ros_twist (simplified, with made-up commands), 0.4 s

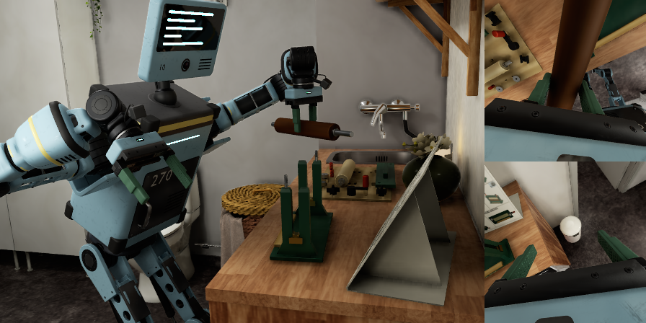R 464 -442 1140, 70 -6 -71, -8 -100 0, 110. L 463 228 1158, 1 1 -100, -45 -89 -1, 49. Base. Camera 1073 -1136 1381, -51 83 -21, 86 52 -6

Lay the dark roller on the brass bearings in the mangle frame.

right_twist: {linear: {x: 0.000, y: 0.000, z: 0.000}, angular: {x: 0.00, y: 0.00, z: 0.00}}
right_gripper: {position: 0.110}
left_twist: {linear: {x: -0.018, y: -0.138, z: 0.002}, angular: {x: -0.01, y: 0.01, z: -0.74}}
left_gripper: {position: 0.040}
cmd_vel: {linear: {x: 0.000, y: 0.000}, angular: {z: 0.000}}
